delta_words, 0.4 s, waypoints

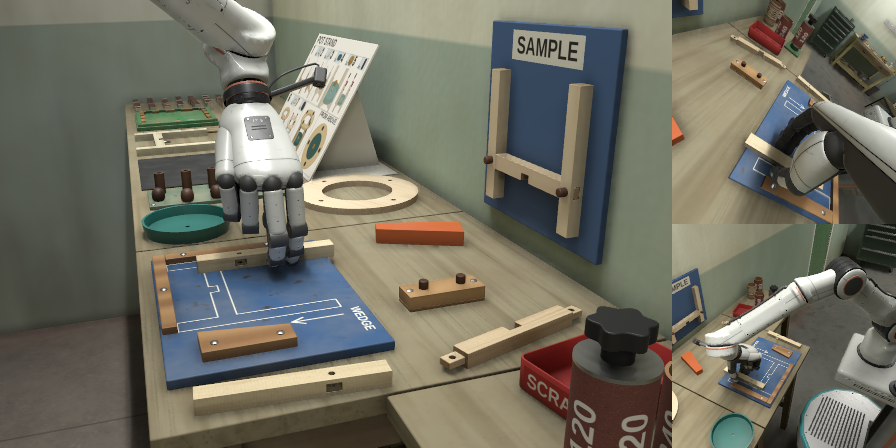R -87 333 874, -3 99 10, 26 10 -96, 32, tips 21 39 176, 34 92 178, 9 93 178, -14 59 84, -31 57 76. Base. Camera 362, -1 33 94, 100 2 0

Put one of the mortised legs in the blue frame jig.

R left 20 up 5 away 5 tipaway 8 ccw 1 tipleft 3 open 2t500499500i500501500m500500500r500499509l501499506 B500500500
